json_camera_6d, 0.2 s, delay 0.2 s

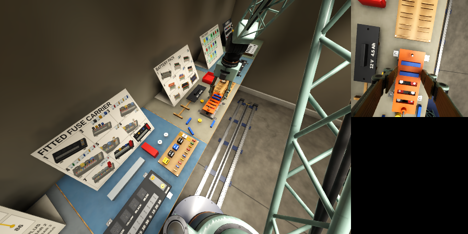R 294 -149 830, 0 60 80, 83 44 -33, 72. Base. Camera 1513, 0 -60 -80
{"arm": {"position": [0.294, -0.149, 0.830], "rotation": [0.554, -0.665, 0.500, 0.832, 0.443, -0.333], "gripper": 0.072}, "base": [0.000, 0.000, 0.000]}

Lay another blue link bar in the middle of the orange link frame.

{"arm": {"position": [0.263, -0.147, 0.792], "rotation": [0.261, -0.773, 0.578, 0.965, 0.210, -0.156], "gripper": 0.072}, "base": [0.000, 0.000, 0.000]}
